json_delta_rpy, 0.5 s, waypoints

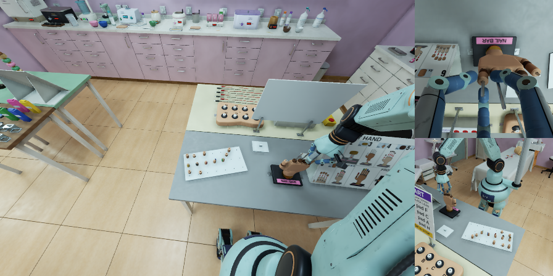R 376 -233 204, -2 -1 -100, 52 86 -2, 24, tips 0 -20 146, 18 10 146, -17 9 146. Base. Camera 45 216 763, 59 5 -81, 9 -100 0

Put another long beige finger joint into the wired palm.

{"arm": {"position": {"x": 0.1, "y": 0.5, "z": 38.0}, "thumb": {"thumb_x": 0.0, "thumb_y": -0.7, "thumb_z": 0.0}, "index": {"index_x": -0.3, "index_y": 0.2, "index_z": -0.1}, "middle": {"middle_x": -0.5, "middle_y": 0.0, "middle_z": -0.1}}, "base": {"forward": -0.1, "left": 0.1, "turn_left": 0.0}}
